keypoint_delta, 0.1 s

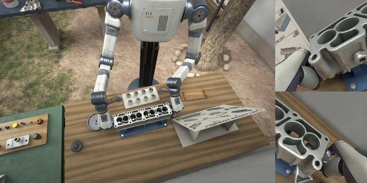R -163 867 239, 0 100 1, 24 1 -97, 0, tips 17 45 123, 22 53 126, 7 47 124, -12 47 122, -27 50 110. L 243 901 334, -5 98 -19, -30 17 94, 0, tips 17 -43 120, 21 -56 122, 5 -32 107, -8 -27 88, -19 -31 83. Base. Camera 950, 1 87 49, 100 -1 0

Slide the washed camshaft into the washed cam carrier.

R497492501500500499500500499t503530482i496476489m498492495r500500500l500500500 L490493501502500499502500499t501481492i499508498m500508491r499499496l502500496 B500500500
